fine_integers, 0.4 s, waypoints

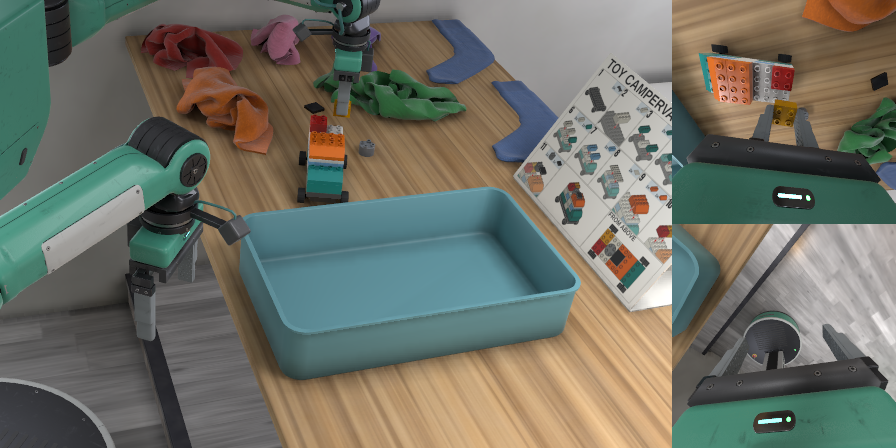R 505 -204 226, 0 0 -100, 0 -100 0, 110. L 530 547 138, 0 0 -100, -23 97 0, 30. Base. Camera 891 -1080 1025, -17 80 -57, 96 27 10
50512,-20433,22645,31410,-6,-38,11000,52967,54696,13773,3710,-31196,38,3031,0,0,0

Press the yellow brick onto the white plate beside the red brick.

50539,-20420,22634,31405,-6,-29,11000,52535,53617,13067,4467,-31029,152,0,0,4,2
